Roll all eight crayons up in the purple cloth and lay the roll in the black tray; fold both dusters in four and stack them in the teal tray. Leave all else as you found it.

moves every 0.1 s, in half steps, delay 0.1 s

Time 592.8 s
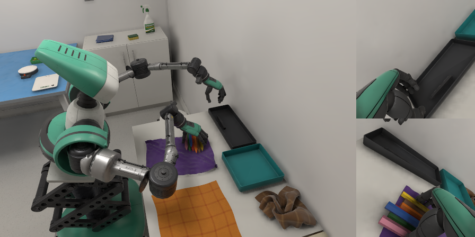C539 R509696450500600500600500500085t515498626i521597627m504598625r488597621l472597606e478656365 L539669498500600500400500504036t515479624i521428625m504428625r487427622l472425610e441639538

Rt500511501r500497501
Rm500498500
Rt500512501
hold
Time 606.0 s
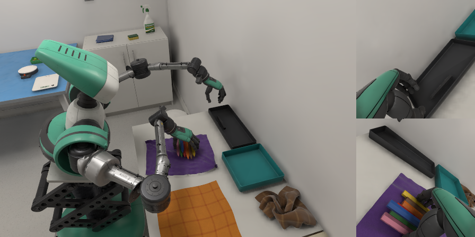C539 R497693438500600500600500507079t516502625i521596626m504596626r487596621l473594607e473655351 L539669498500600500400500504036t515479624i521428625m504428625r487427622l472425610e441639538

R489502487
R490504491
R491506494
R493506494
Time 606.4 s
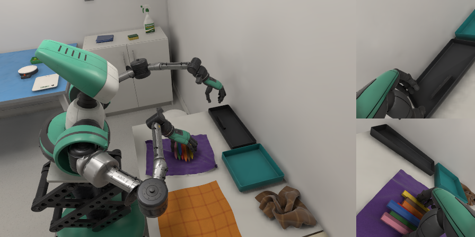C539 R495694435500600500600500509079t516502625i521596626m504596626r487596621l473594607e471655348 L539669498500600500400500504036t515479624i521428625m504428625r487427622l472425610e441639538

R493506494500498500500t500524499i500486501m500493500l500499500
R493506494
R497504497
Rt500525499m500493500
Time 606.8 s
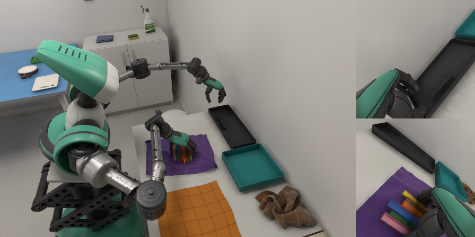C539 R493695434500600500600500509079t516502625i521596626m504596626r487596621l473593607e470656346 L539669498500600500400500504036t515479624i521428625m504428625r487427622l472425610e441639538

R500498500i500486501m500492500l500500501
hold
Rl500498501
Rt500516501i500492502m500497500r500499501l500502499
Rt499499501i500502501m500504500r500505501l499508497
Rt499488499i500505500m500509500r501505500l499511495
